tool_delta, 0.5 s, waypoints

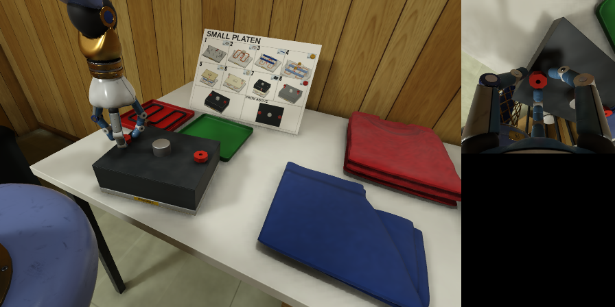R -232 315 464, 0 100 0, 98 0 -22, 40, tips 0 -28 146, 24 14 146, -25 14 146. Camera 416, 4 60 80, 100 -7 0

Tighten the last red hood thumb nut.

R500501500500500368501t500500500i500500500m499500500
